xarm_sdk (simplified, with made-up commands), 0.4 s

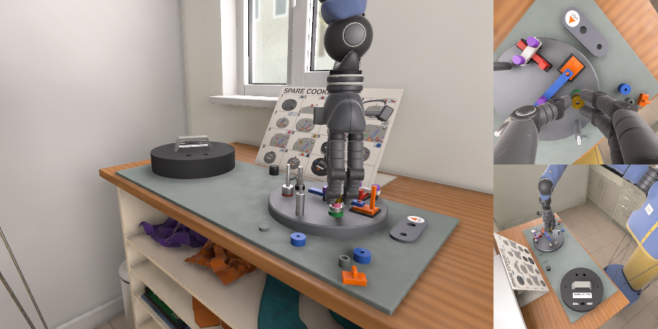R 751 -302 77, -2 -3 -100, -51 -86 4, 12, tips 0 -18 177, 15 16 178, -15 18 178. Base. Camera 362 -701 278, 43 86 -27, 89 -45 -1
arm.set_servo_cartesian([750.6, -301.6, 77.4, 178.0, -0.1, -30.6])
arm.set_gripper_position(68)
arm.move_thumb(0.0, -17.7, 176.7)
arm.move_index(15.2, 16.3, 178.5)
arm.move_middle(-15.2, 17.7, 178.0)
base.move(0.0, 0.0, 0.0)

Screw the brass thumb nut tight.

arm.set_servo_cartesian([750.6, -303.1, 77.1, 177.9, 0.0, -75.6])
arm.set_gripper_position(0)
arm.move_thumb(0.0, -6.5, 172.4)
arm.move_index(15.2, 9.2, 175.9)
arm.move_middle(-15.2, 10.6, 175.6)
